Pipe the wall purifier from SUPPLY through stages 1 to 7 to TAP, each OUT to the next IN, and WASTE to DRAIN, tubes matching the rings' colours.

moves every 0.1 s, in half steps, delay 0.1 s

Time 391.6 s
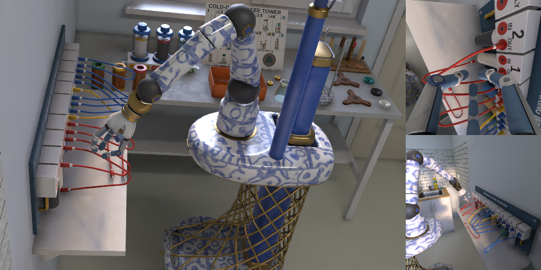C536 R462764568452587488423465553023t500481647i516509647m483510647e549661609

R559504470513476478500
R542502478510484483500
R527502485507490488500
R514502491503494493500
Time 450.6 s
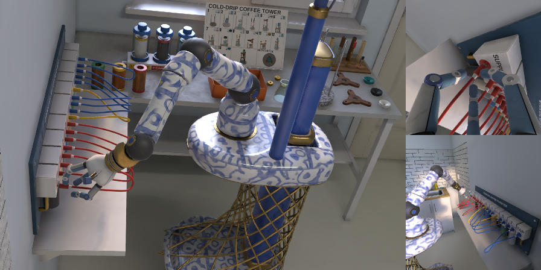C536 R446770534429570505460454580031t500477646i520511646m480512647e521685595

R500498500i500501500
R500498500
hold
hold
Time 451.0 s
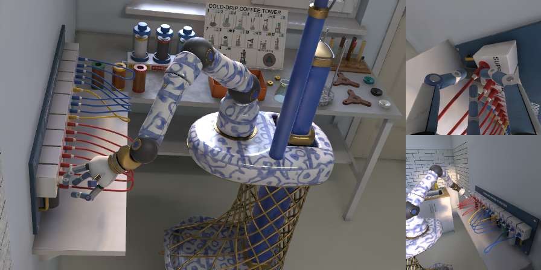C536 R446770534425566503458450576031t500477646i520511646m480512647e522685595

R498502500
R498504500t500502500i498499500m502498500
R498504500t500504500i496498500m504497500
Rt500504500m504497500
Rt500504500i501500500m505497500
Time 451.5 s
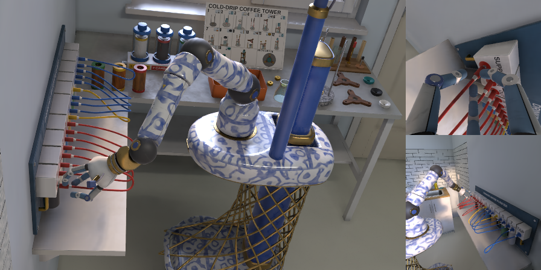C536 R446771534425566503459450576028t500478646i519511647m481511647e522685594

Rt500504500i501500500m505497500
Rt500504500m505497500
Rt500504500m505497500
Rt500504500m505497500
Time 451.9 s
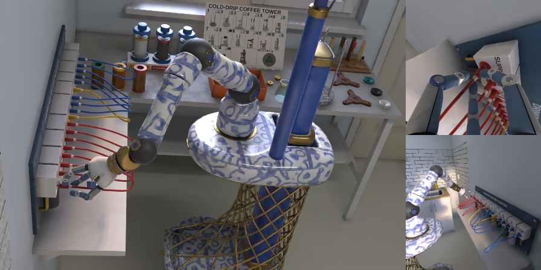C536 R446771534425566503459450576020t500483646i519511647m487507647e522685594

Rt500504500m505497500
Rt500504501m505497500
Rt500504500m501499499
Rt500505500m501500499
